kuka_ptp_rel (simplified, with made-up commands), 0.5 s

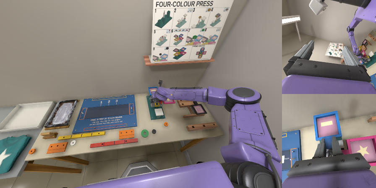R joints 93 46 63 101 30 60 64, 617 -206 935, 61 -2 -79, -3 -100 0, 23. L joints 152 125 84 138 16 -74 80, 215 252 1434, 14 -97 20, 0 -20 -98, 94. Torso joints 825. Base. Head -8 49. Camera 127 -11 1538, 65 -10 -75, -15 -99 0

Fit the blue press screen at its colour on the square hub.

R: PTP_REL {A1 -0.41, A2 -0.17, A3 -0.07, A4 -0.40, A5 -0.29, A6 -0.43, A7 0.37}
R: GRIP(0.0)
L: PTP_REL {A1 -0.02, A2 -0.11, A3 -0.08, A4 -0.03, A5 -0.06, A6 0.09, A7 -0.09}
